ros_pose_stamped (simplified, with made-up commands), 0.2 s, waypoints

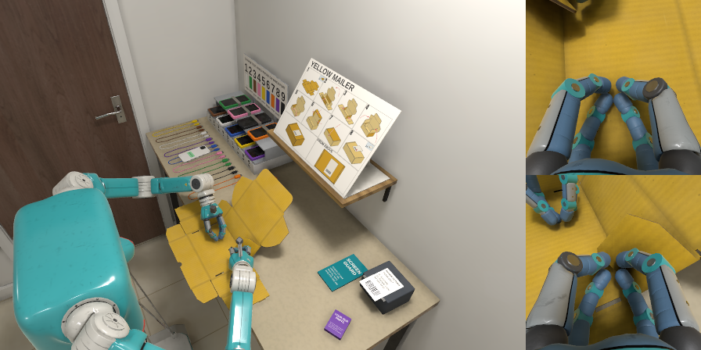R 484 -56 885, 32 81 -49, 53 -58 -61, 12, tips 0 -13 123, 13 0 123, 0 12 123, -13 0 123. L 447 61 868, -5 -71 -70, -75 -44 50, 10, tips 0 13 124, 12 0 123, 0 -10 122, -10 0 122. Base. Camera 196 -763 1900, 36 67 -65, 88 -47 0
right_pose: {position: {x: 0.4842, y: -0.0564, z: 0.8850}, orientation: {x: -0.846, y: -0.176, z: -0.278, w: 0.420}}
right_gripper: {position: 0.0120}
right_thumb: {thumb_x: 0.0000, thumb_y: -0.0134, thumb_z: 0.1228}
right_index: {index_x: 0.0132, index_y: 0.0000, index_z: 0.1232}
right_middle: {middle_x: 0.0000, middle_y: 0.0120, middle_z: 0.1226}
right_ring: {ring_x: -0.0128, ring_y: 0.0000, ring_z: 0.1226}
left_pose: {position: {x: 0.4471, y: 0.0612, z: 0.8678}, orientation: {x: 0.836, y: -0.389, z: 0.137, w: 0.361}}
left_gripper: {position: 0.0096}
left_thumb: {thumb_x: 0.0000, thumb_y: 0.0132, thumb_z: 0.1236}
left_index: {index_x: 0.0125, index_y: 0.0000, index_z: 0.1228}
left_middle: {middle_x: 0.0000, middle_y: -0.0099, middle_z: 0.1220}
left_ring: {ring_x: -0.0097, ring_y: 0.0000, ring_z: 0.1219}
base: {forward: 0.0000, left: 0.0000, turn_left: 0.000}

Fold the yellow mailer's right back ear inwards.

right_pose: {position: {x: 0.4844, y: -0.0688, z: 0.8887}, orientation: {x: -0.834, y: -0.233, z: -0.248, w: 0.434}}
right_gripper: {position: 0.0141}
right_thumb: {thumb_x: 0.0000, thumb_y: -0.0137, thumb_z: 0.1235}
right_index: {index_x: 0.0128, index_y: 0.0000, index_z: 0.1232}
right_middle: {middle_x: 0.0000, middle_y: 0.0142, middle_z: 0.1236}
right_ring: {ring_x: -0.0129, ring_y: 0.0000, ring_z: 0.1226}
left_pose: {position: {x: 0.4456, y: 0.0605, z: 0.8587}, orientation: {x: 0.839, y: -0.387, z: 0.131, w: 0.361}}
left_gripper: {position: 0.0281}
left_thumb: {thumb_x: 0.0000, thumb_y: 0.0140, thumb_z: 0.1235}
left_index: {index_x: 0.0128, index_y: 0.0000, index_z: 0.1229}
left_middle: {middle_x: 0.0000, middle_y: -0.0289, middle_z: 0.1285}
left_ring: {ring_x: -0.0288, ring_y: 0.0000, ring_z: 0.1286}
base: {forward: -0.0001, left: 0.0000, turn_left: 0.000}
